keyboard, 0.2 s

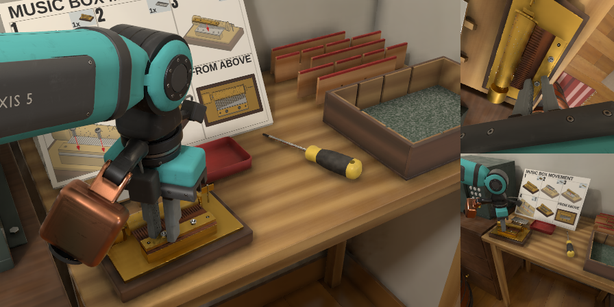R -93 456 499, 0 100 -1, 96 -1 -29, 15. Camera 524, -1 56 83, 100 2 0

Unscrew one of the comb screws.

> a1 r1 q18 x15
